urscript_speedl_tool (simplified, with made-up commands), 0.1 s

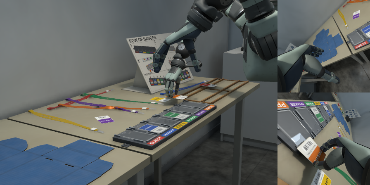R 142 380 1500, -5 100 3, -57 0 -82, 39, tips 12 11 105, 20 62 105, 6 64 106, -8 36 47. L 94 157 880, 0 100 0, 98 0 -21, 81, tips 13 10 103, 18 -89 104, 3 -90 105, -11 -90 102. Base. Camera 427, 0 24 97, 100 2 0

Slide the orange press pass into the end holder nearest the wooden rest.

right: speedl(in_tool([0.006, 0.056, 0.025, 0.03, -0.03, 0.00]), a=5)
right: rq_move(178)
right: set_thumb([0.000, 0.000, 0.000])
right: set_index([0.000, 0.000, 0.000])
right: set_middle([0.000, 0.000, 0.000])
right: set_ring([0.000, 0.000, 0.000])
left: speedl(in_tool([-0.004, -0.001, 0.002, 0.00, 0.00, 0.00]), a=5)
left: rq_move(0)
left: set_thumb([0.000, 0.000, 0.000])
left: set_index([0.000, 0.000, 0.000])
left: set_middle([0.000, 0.000, 0.000])
left: set_ring([0.000, 0.000, 0.000])
set_base([0.000, 0.000, 0.00])
